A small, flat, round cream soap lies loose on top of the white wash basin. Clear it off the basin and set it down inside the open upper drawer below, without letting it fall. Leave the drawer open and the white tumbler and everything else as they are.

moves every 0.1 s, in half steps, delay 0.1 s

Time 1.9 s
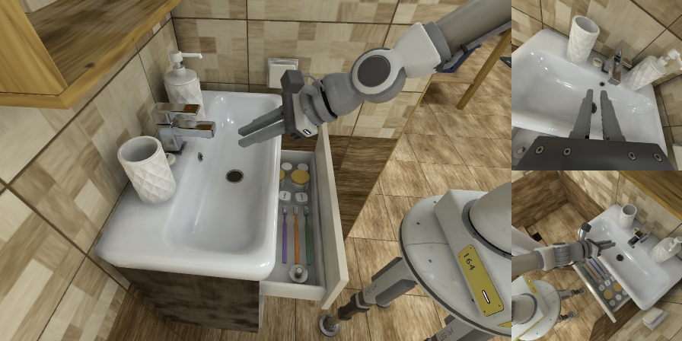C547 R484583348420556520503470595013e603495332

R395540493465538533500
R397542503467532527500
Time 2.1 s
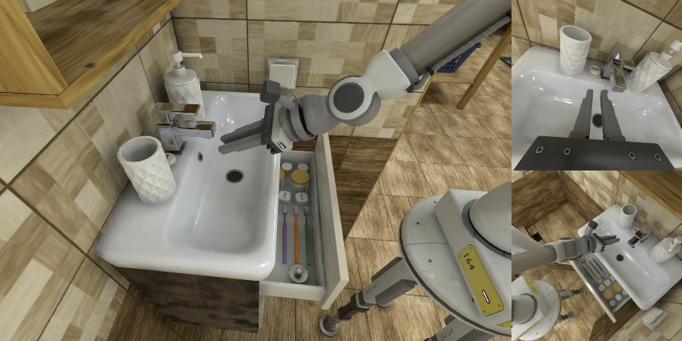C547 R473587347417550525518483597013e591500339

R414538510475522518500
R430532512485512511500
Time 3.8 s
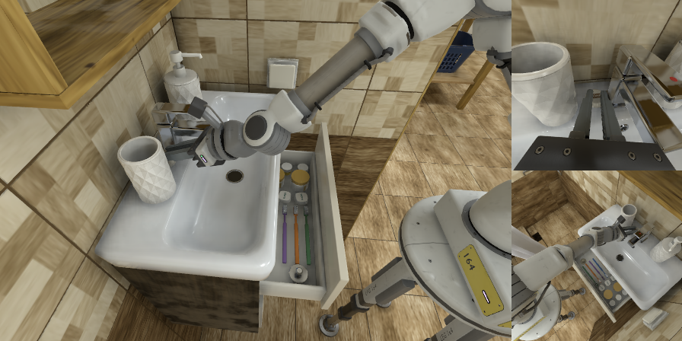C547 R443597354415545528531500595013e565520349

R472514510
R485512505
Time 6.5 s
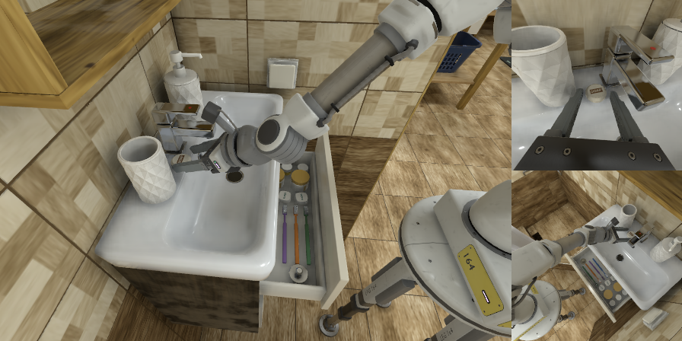C547 R455599352423553537543500590051e570514344

R486510507
R491506505
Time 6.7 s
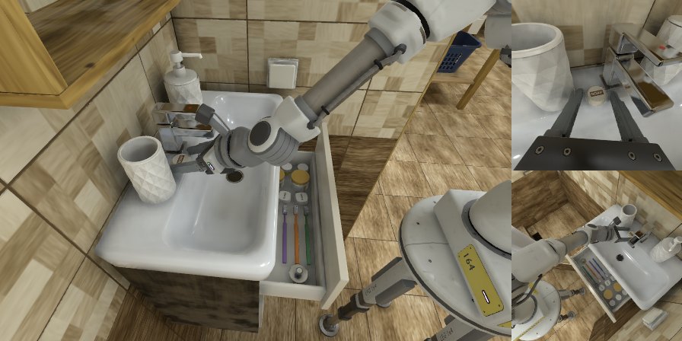C547 R454601353424553537544500590051e568515344

R495504502
R497502501
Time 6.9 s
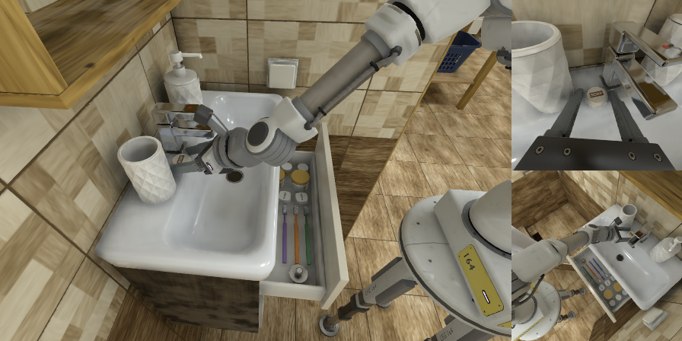C547 R453601353424553537544500590051e568516344

hold
hold
R500500500500500500460
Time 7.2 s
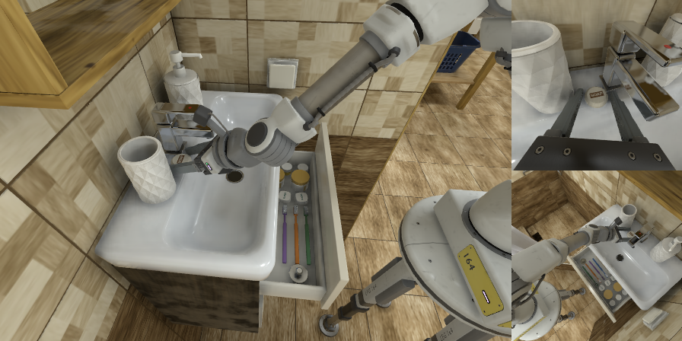C547 R453601353424553537544500590051e568516344

R500500500500500500460
R500500500500500500460
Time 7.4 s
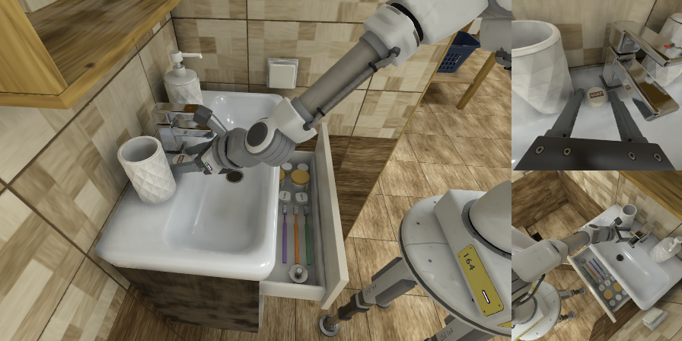C547 R453601353424553537544500590043e568516344

R500500500500500500490
R500500500500500500490
R500500500500500500490
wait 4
R514494493498496499500
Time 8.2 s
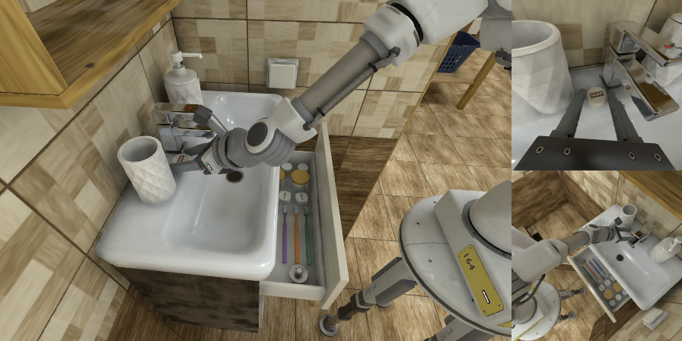C547 R453601353424553537544500590042e568516344

R529488482499490497500
R550480469500474494500
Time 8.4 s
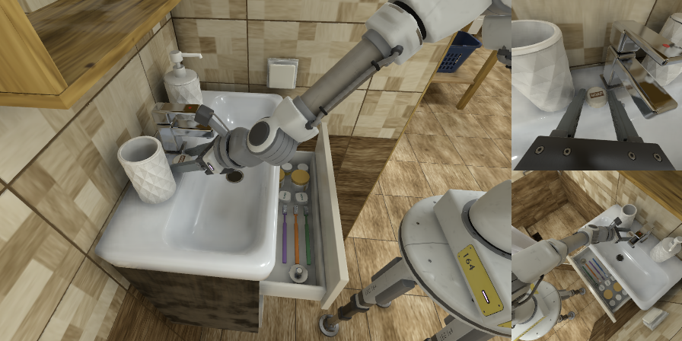C547 R456600352423554535541500591042e571513344

R563480459503460488500
R573482455508448482500
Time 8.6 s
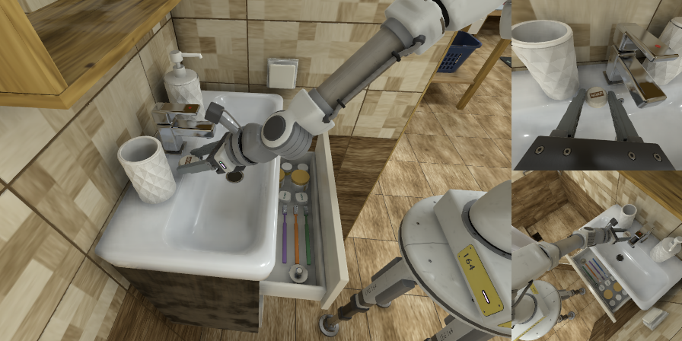C547 R462598348421556525529498596042e577509344

R578486454514444478500
R585488453519444475500
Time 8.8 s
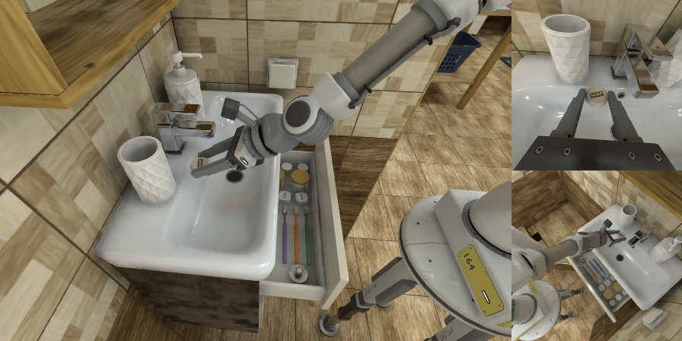C547 R469596343422561512510492599042e585504343

R594486452523450475500
R605486451521458476500
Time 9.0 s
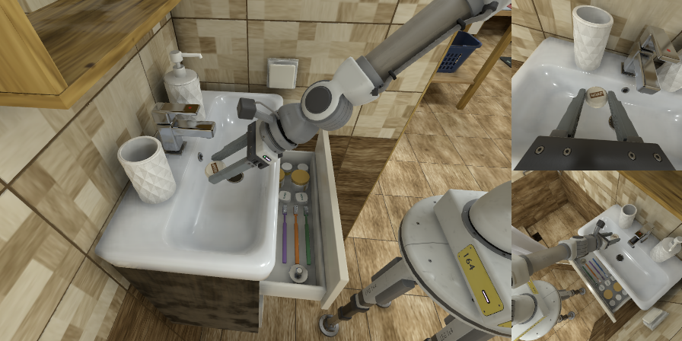C547 R479595339426567504491484598042e593499338

R616486451514464478500
R620494457504462474500
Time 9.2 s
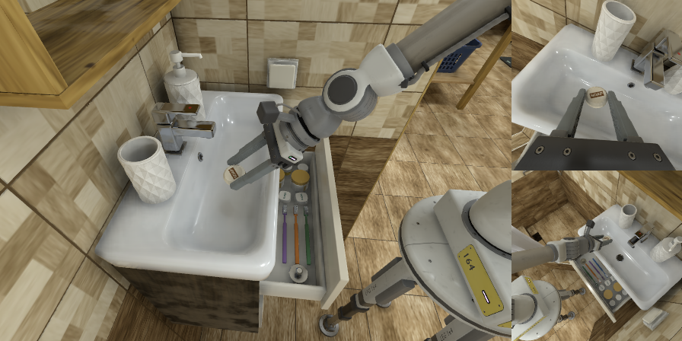C547 R490593334430572499477480595042e601495329

R615504459499454471500
R602516462496444472500
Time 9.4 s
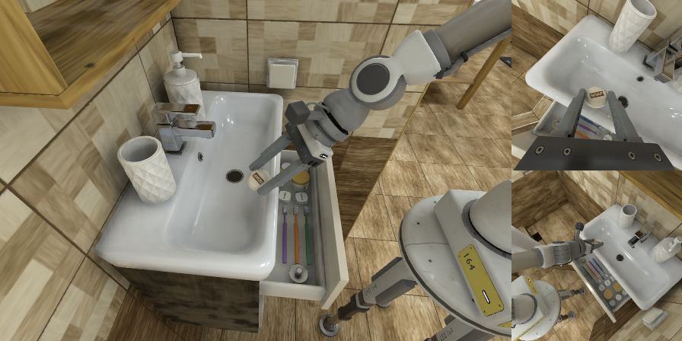C547 R502593330438578489462482591042e609493326

R588522465494438478500
R569530470490440483500
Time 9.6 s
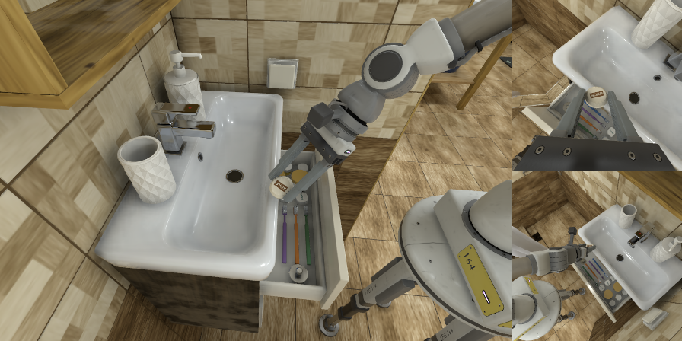C547 R511596326448582476442487581042e611493326

R552534474485444489500
R536532480483456495500
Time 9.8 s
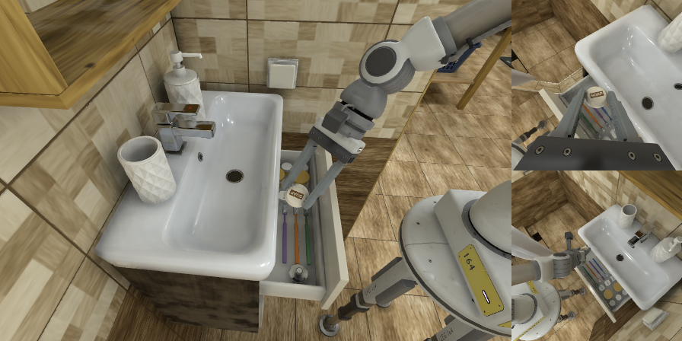C547 R517599323458583463427494569042e608494329

R521522487486470498500
R512514492490480498500
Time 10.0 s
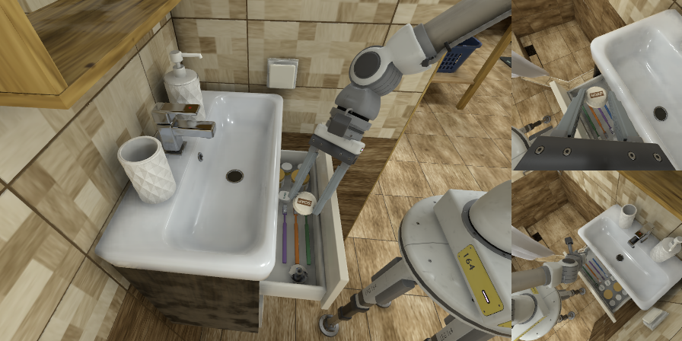C547 R519601322463581454420498560042e605495332

R506510496494488500500
hold
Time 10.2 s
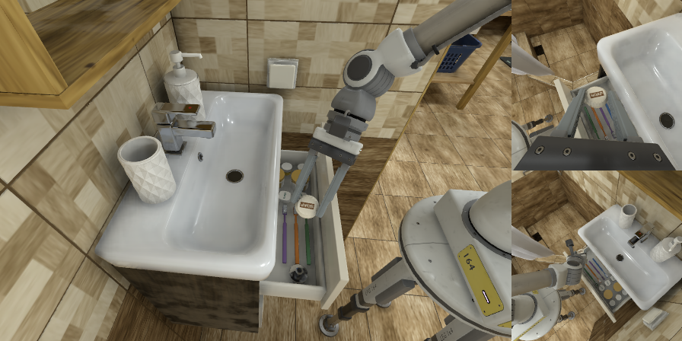C547 R520602322466580450417500556042e603495333

hold
hold
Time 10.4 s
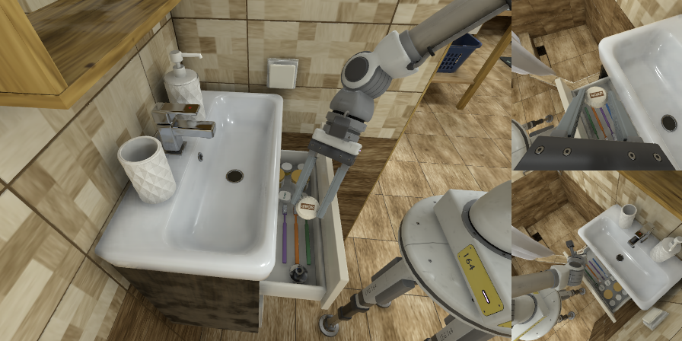C547 R520603322466580450417500556042e602495334

R504510495495490502500
R508522490491480505500
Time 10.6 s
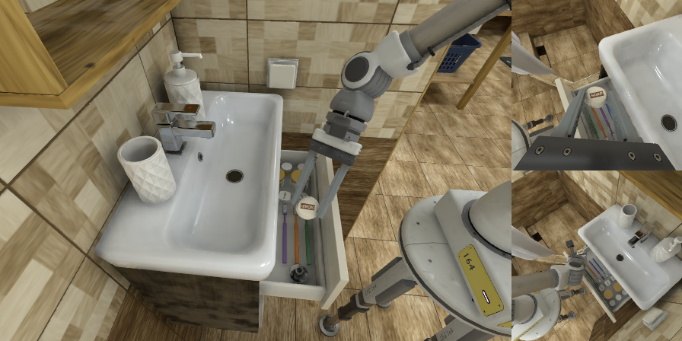C547 R520603321467579449416500554042e602496334

R509542489484468508500
R509558484476462510500
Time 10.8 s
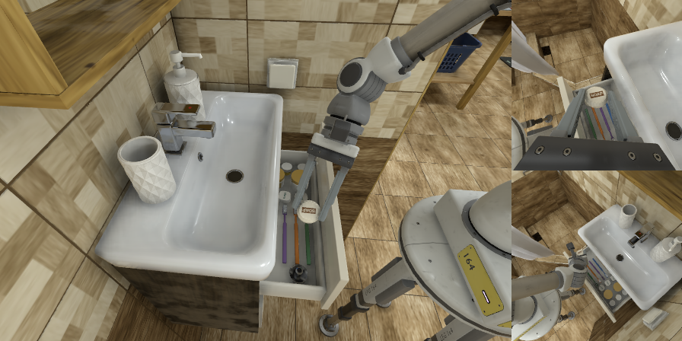C547 R521607320470576442411500545042e597498338

R504578484472460510500
R498588484472466510500
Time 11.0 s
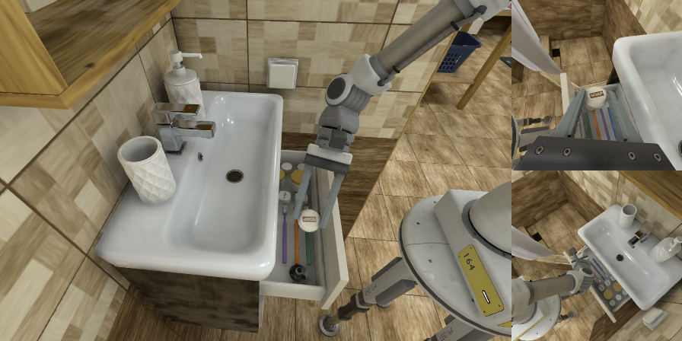C547 R522614318477568431405501532042e587504347

R489592485475478507500
R485594485480488507500
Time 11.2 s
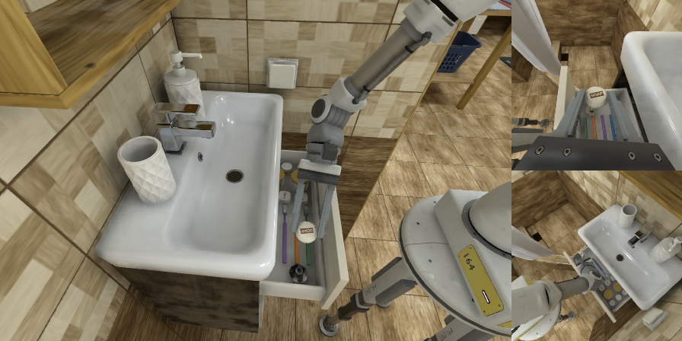C547 R521624317482561423403501523042e578513356

R479590487485500505500
R476586490490508502500
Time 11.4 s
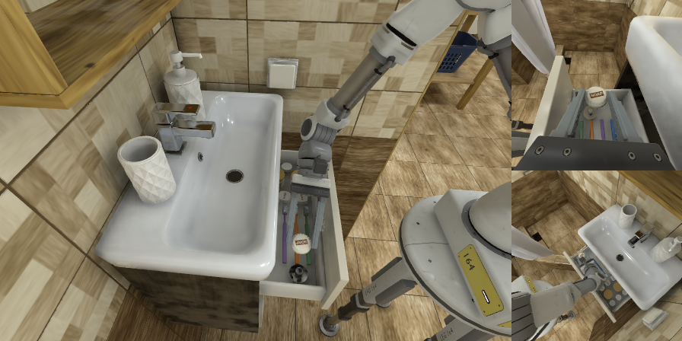C547 R519633315482556419402500521042e571522363

R470580490495512502500
R465578490497512501500
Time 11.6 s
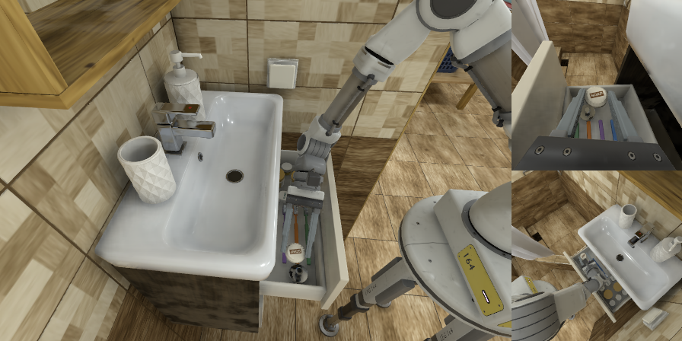C547 R516641314479554418403500525042e566530367

R462576488
R462574488500504500500
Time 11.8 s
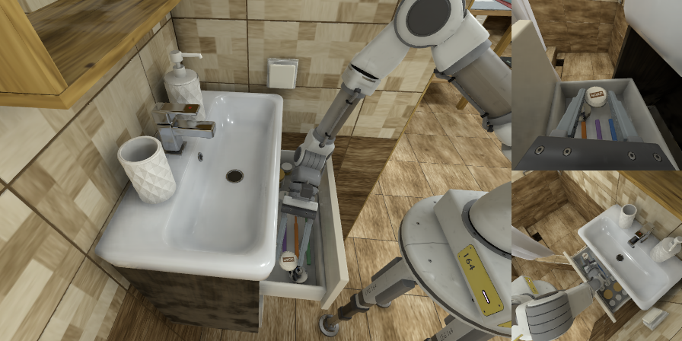C547 R512649313477553418404500528042e562537369

R465564490
R474552494
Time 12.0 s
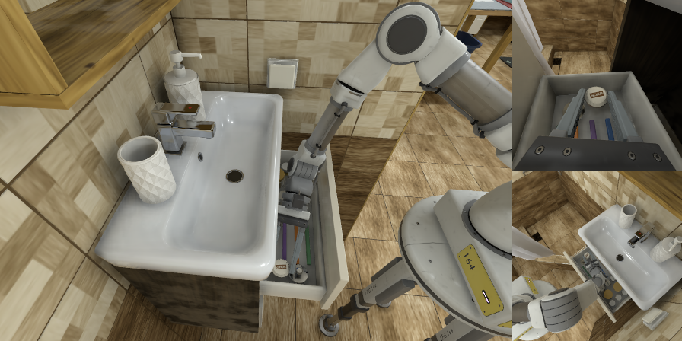C547 R509656312476553418404501528042e558544369

R483536495
R491526496
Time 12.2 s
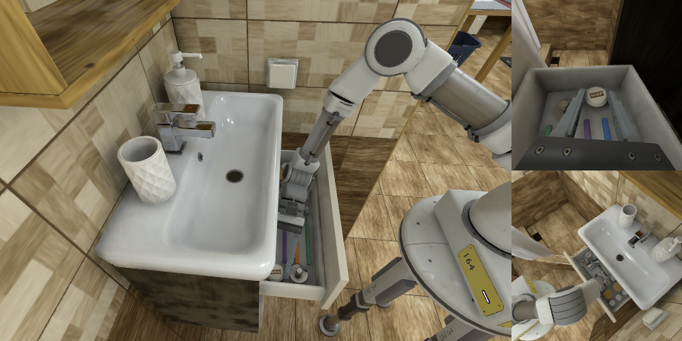C547 R507660311476553419404500528042e556548369

R495516496
R497512497
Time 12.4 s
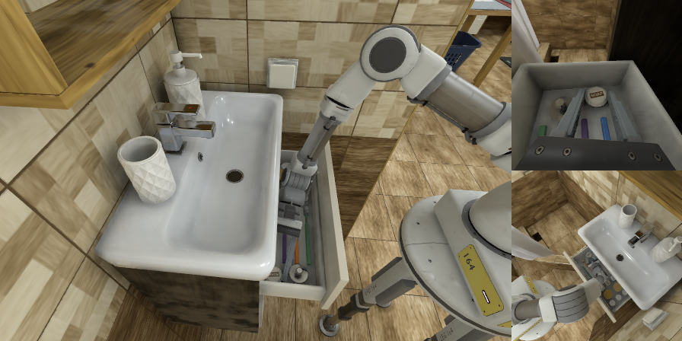C547 R506662311476553419404500529042e555550369

hold
hold
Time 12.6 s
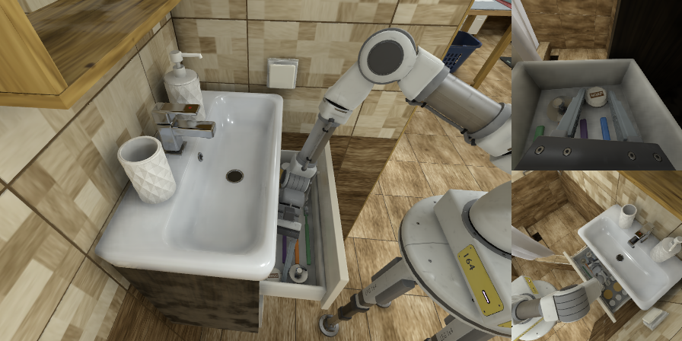C547 R506663310476553419404500529042e555551370

hold
R500502500500500500510
hold
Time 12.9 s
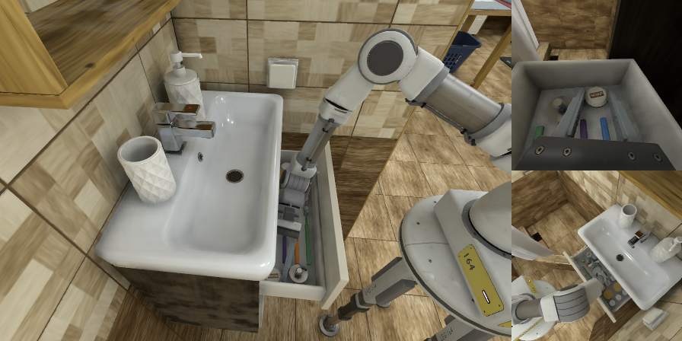C547 R506663310476553419404500529042e555551370

hold
hold
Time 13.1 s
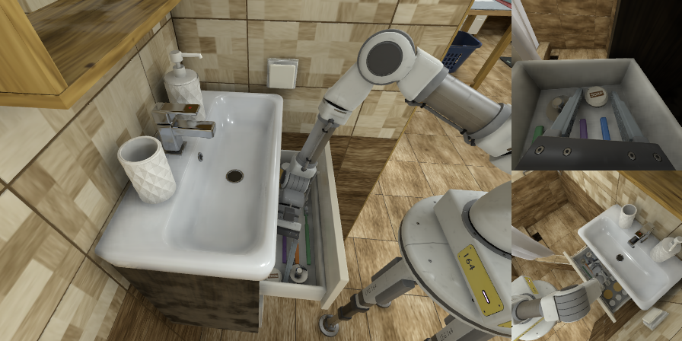C547 R506663310476553419404500529052e555551370

R503490503
R505474509502502501500
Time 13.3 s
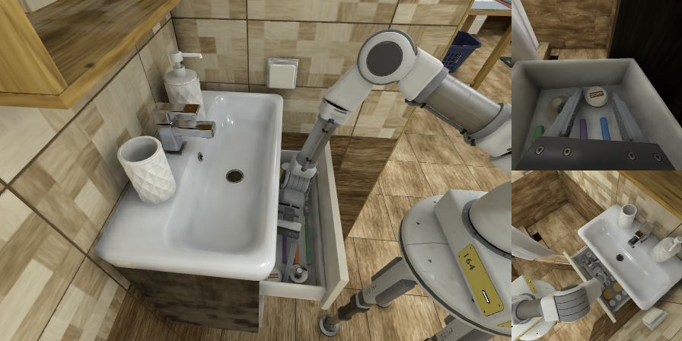C547 R506662311476553419404500529052e555550370

R514456512
R528444512
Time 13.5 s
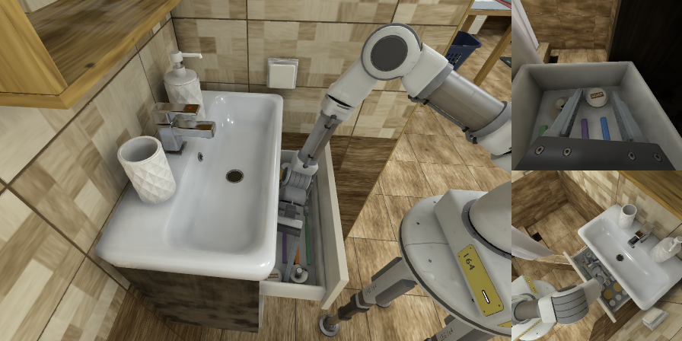C547 R507658312475553419404499530052e557546370

R539436510
R541428511500496500500
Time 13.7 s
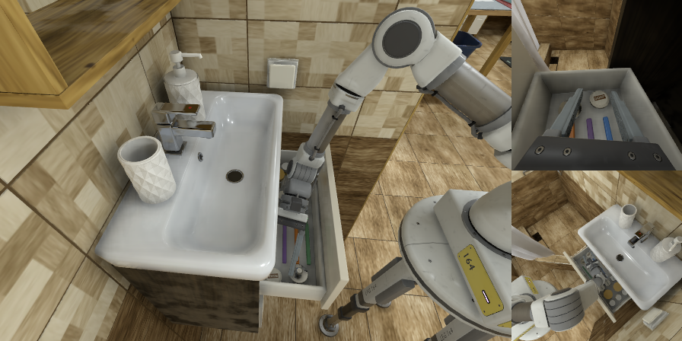C547 R511652313475554419405499530052e561540370

R540420512501492498500
R538414512503488497500
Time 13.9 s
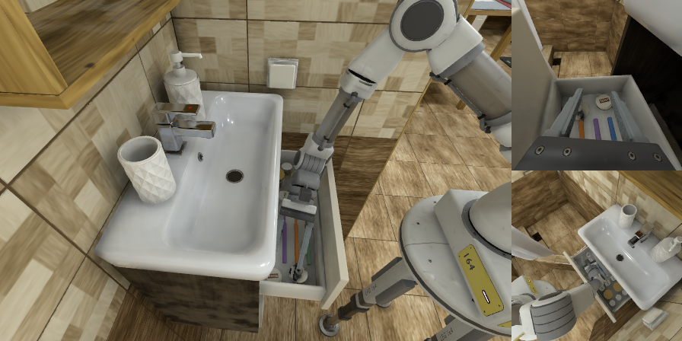C547 R515644314476554419404499528052e565532368

R534410512508488497500
R528404512512492496500
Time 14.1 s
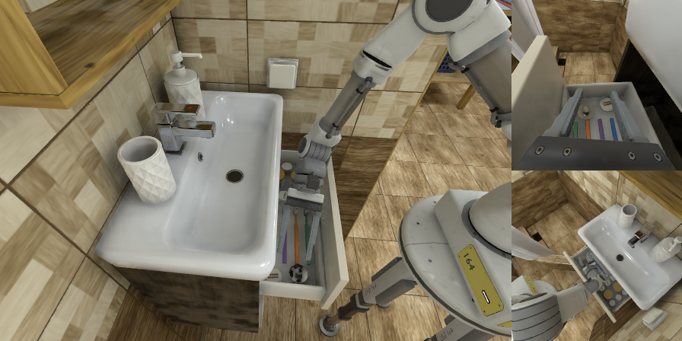C547 R519635316480556420403500524052e570523363

R521398511515498495500
R518392510515504495500
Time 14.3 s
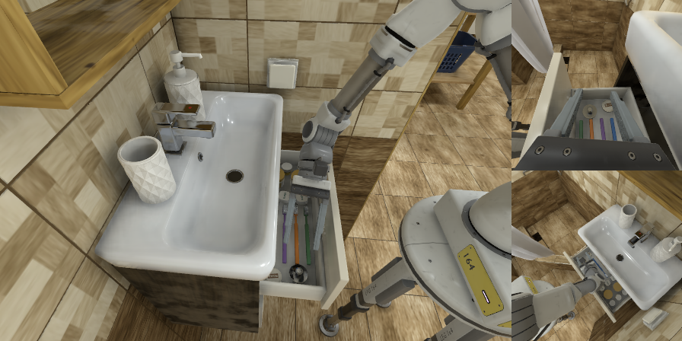C547 R521625317482561423403500523052e577514357

R511390509512508496523
R508390506510506498500
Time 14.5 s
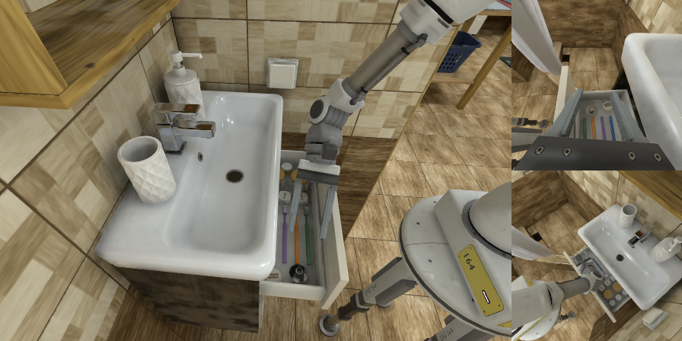C547 R522613318480565426403500526055e586505349

R503402503505504498525
R502426501
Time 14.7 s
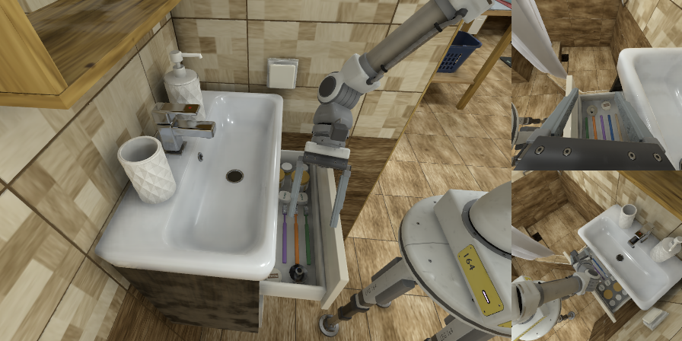C547 R523603318479567429404499527080e593500343

R500456500501500498500
R500482500
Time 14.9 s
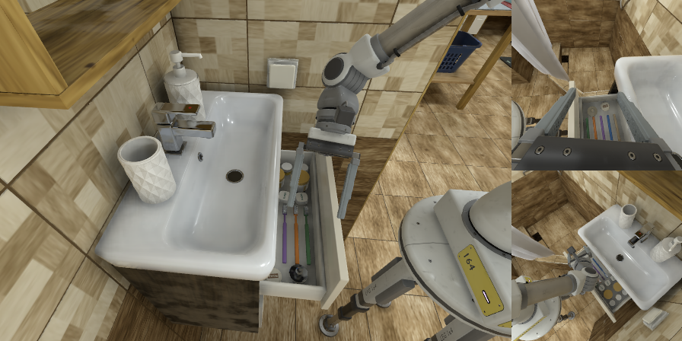C547 R523598318479567429404500528080e596499341

R498496499
hold
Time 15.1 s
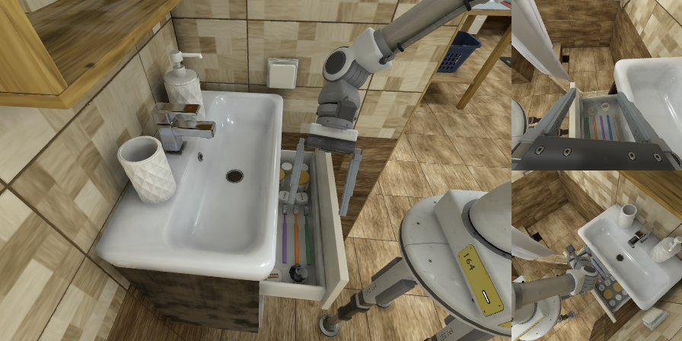C547 R523597318480567429404500527080e596498340

hold
hold
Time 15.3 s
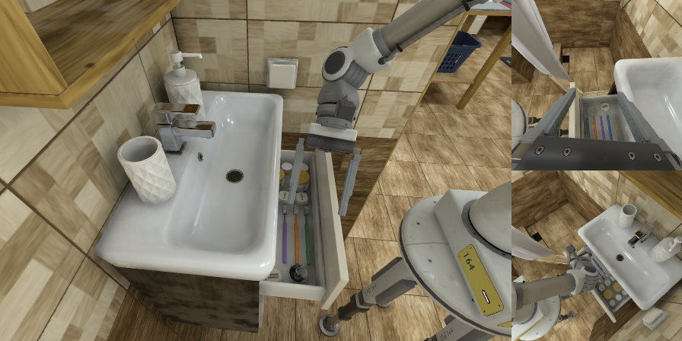C547 R523597318480567429404500527080e596499340

hold
hold
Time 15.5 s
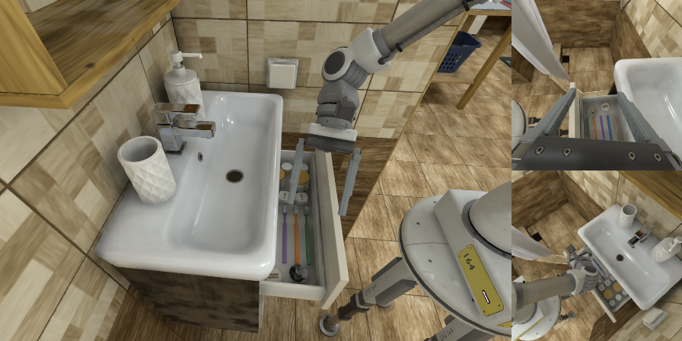C547 R523597318480567429404500527080e596499341

hold
hold
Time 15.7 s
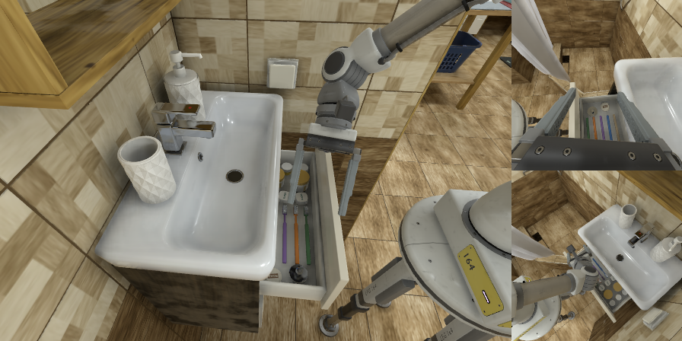C547 R523597318480567429404500527080e596499341

hold
hold
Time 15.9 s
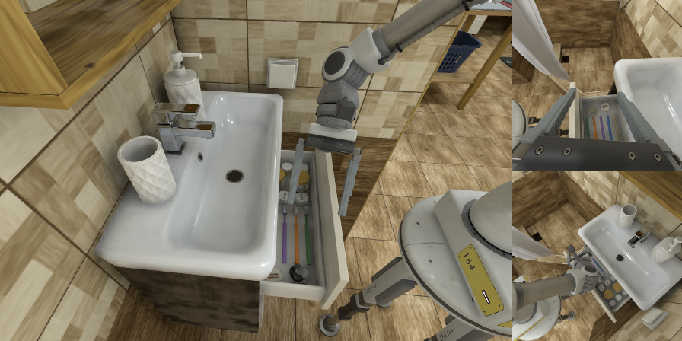C547 R523597318480567429404500527080e596499341

done
